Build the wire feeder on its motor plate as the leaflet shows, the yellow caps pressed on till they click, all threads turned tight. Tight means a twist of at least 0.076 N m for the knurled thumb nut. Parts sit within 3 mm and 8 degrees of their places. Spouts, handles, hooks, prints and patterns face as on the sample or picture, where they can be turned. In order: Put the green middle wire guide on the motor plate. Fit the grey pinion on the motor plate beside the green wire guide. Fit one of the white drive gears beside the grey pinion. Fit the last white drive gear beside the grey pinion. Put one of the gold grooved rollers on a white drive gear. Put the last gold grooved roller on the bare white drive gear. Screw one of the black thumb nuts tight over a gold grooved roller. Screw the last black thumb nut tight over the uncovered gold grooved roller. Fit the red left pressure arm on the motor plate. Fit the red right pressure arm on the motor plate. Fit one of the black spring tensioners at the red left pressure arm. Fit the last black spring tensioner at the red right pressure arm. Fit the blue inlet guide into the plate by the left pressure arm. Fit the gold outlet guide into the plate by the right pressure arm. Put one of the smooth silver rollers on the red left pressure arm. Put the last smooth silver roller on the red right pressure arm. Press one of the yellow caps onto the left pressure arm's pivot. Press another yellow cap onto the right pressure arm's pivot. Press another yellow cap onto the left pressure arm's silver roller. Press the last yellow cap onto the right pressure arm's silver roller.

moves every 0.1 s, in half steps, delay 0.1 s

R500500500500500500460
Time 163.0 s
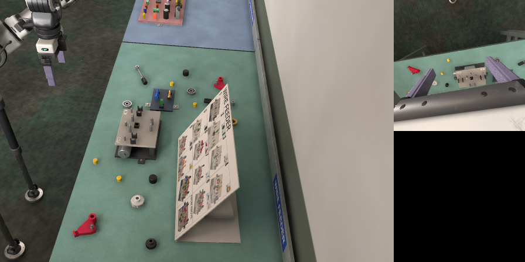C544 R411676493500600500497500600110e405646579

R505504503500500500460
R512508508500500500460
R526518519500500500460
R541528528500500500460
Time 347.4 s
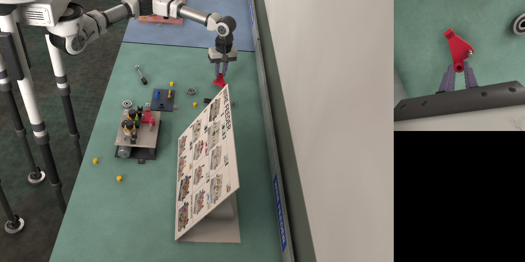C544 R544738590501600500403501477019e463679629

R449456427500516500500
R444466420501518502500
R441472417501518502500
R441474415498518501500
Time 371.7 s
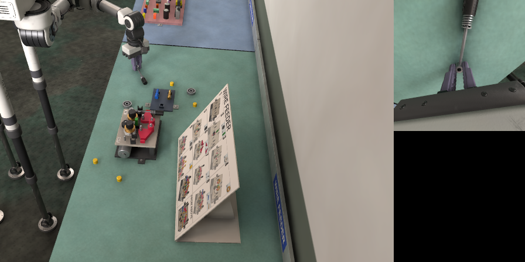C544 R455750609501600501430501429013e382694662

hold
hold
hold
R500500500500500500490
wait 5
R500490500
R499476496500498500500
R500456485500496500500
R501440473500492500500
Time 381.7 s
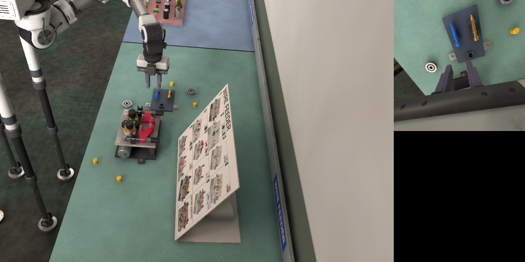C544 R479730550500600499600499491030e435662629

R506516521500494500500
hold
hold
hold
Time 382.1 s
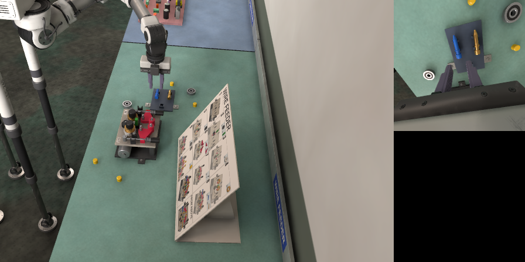C544 R480734555501600499600499497030e433663632

R500512500
R501526502
R501538502
R500544500
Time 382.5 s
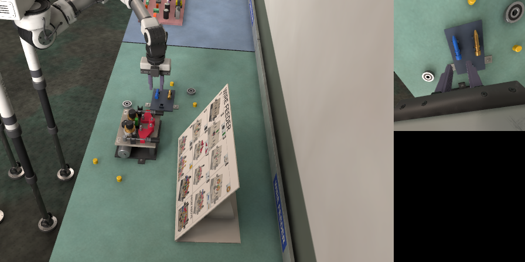C544 R480736556501600499600499497030e433664632

R500544500
R500538500
R500530500
R500520500
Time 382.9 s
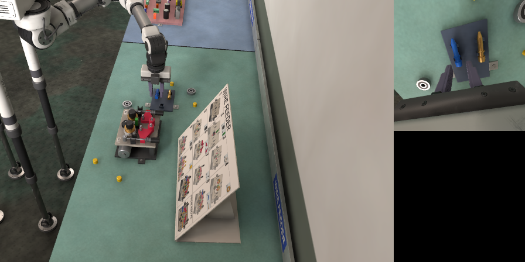C544 R480745556500600499600500497030e435668632

hold
R500502500
hold
hold
R500500500500500500479
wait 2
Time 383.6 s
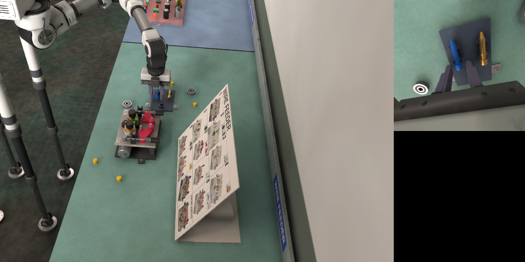C544 R480748556501600499600499497030e435670632

hold
hold
hold
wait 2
R500488500
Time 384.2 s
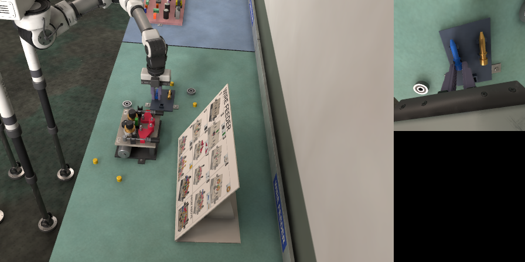C544 R480748556501600499600499497014e435670632

R500476500500502500500
R498468499500510500500
R497466497500522500500
R498466492500540500500
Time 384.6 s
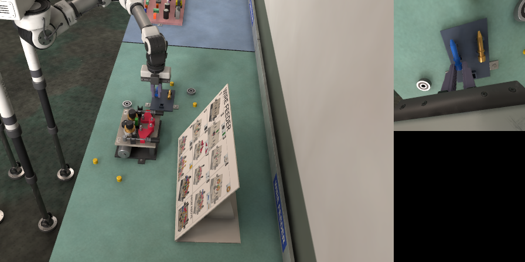C544 R480743556501600499600499494014e435668632

R497468490502556499500
R494468487502566499500
R494470485500568500500e505506496
R494470485500570500500
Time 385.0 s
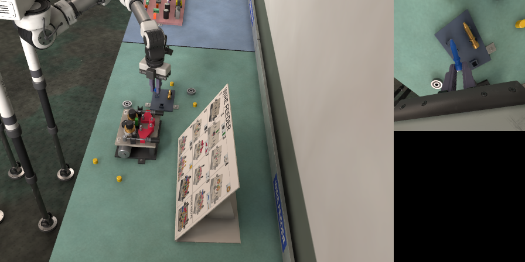C544 R479736554501600500591499458014e435666631

R493470483500570500500
R491472482502570499500
R491472482502570499500
R492474479500570500500
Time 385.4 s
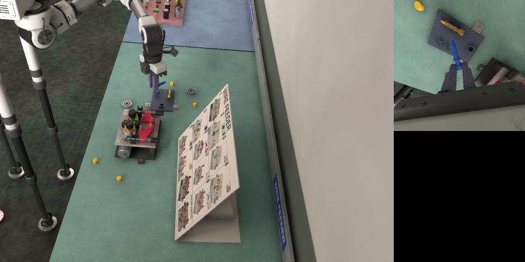C544 R477729550501600500553499415014e436666630

R492476477501570502500
R489478476500570500500
R489480474500570500500
R488484472500570500500
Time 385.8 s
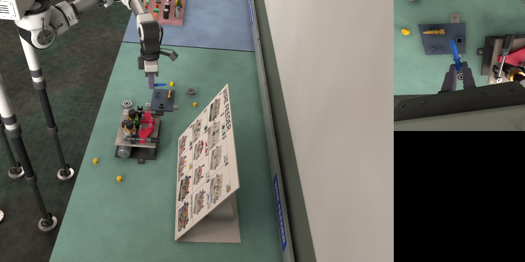C544 R476725546501600499510499401014e438666628

R488486470502570499500e519514480
R487490468500570500500
R487492468500568500500
R487496468500568500500
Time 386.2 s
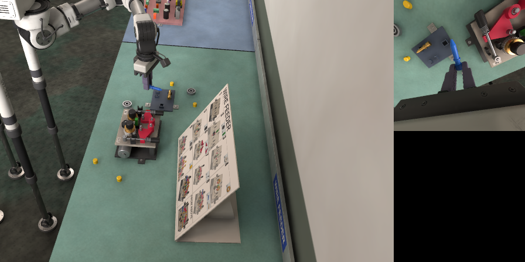C544 R473722539501600499459500409014e442669624

R487498468500570500500
R487500468500570500500
R487502468500570500500
R486510471502570499500
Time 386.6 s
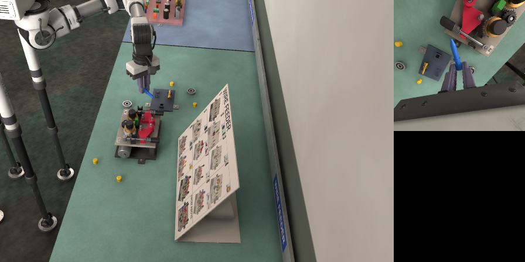C544 R470721533501600499420500440014e445671619

R489516474502568499500
R493524481500562500500
R495528489500552500500
R496526495500534500500
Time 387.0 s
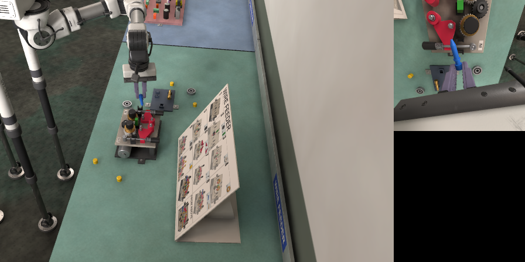C544 R468725527500600500400500490014e449676615

R499520498500518500500
R500512500500508500500
hold
hold
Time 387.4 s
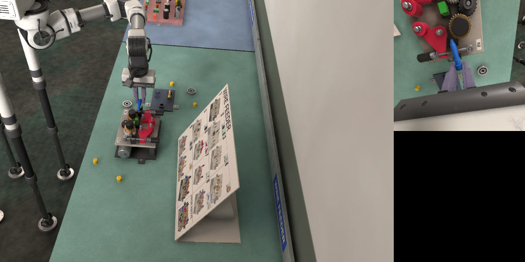C544 R468729526500600500400500503014e449678614

hold
R502500499
hold
R501502498498500501500
R501504498
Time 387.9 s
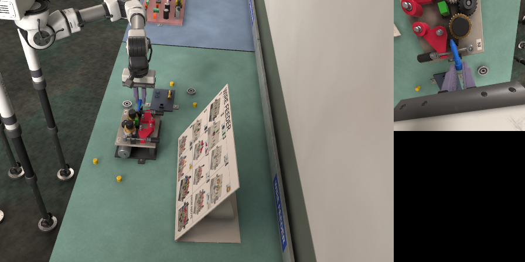C544 R468729526500600499400500503014e449678614

R502506499
R500508500
R500510500
R500510500
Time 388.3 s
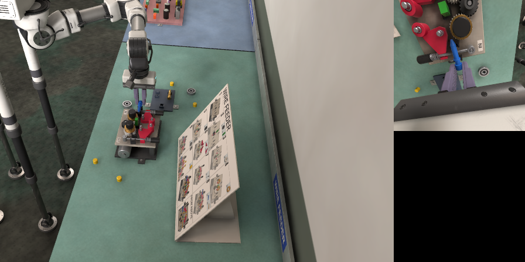C544 R468730526500600499400500503014e449678615

R500512500
R499514502
R500500500
R500500500
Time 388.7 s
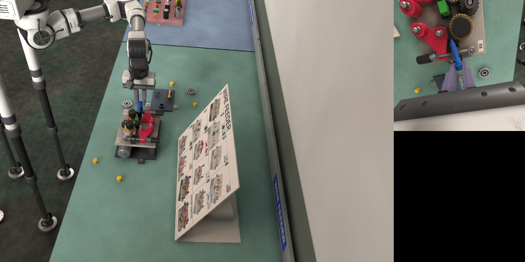C544 R468731526501600498400501503014e449679615

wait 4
R500500500500500500510
R500500500500500500505
hold
hold
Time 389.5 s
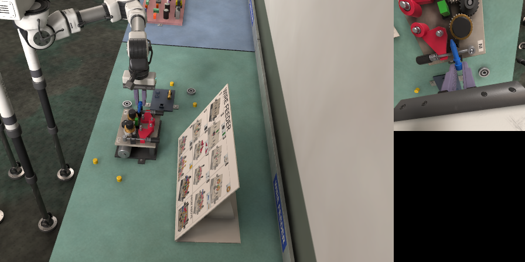C544 R468731526500600499400500503014e449679615

hold
hold
hold
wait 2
R498496501
